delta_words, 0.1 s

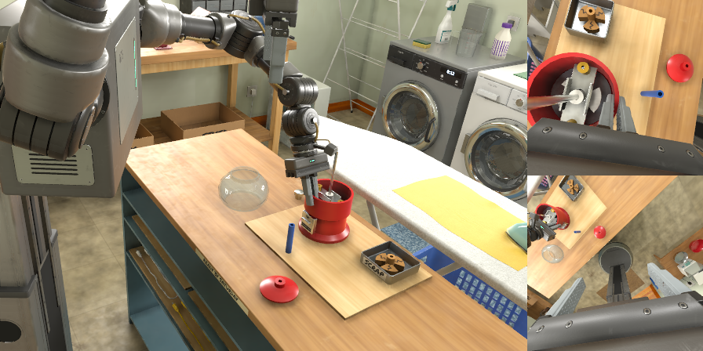R 35 249 824, 0 100 0, 7 0 -100, 110. L 188 706 1151, 24 91 -35, -83 0 -56, 7. Base. Camera 828, 4 49 87, 100 -8 0

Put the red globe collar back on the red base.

R right 0 L right 0 tipaway 0 open 17 B500500500
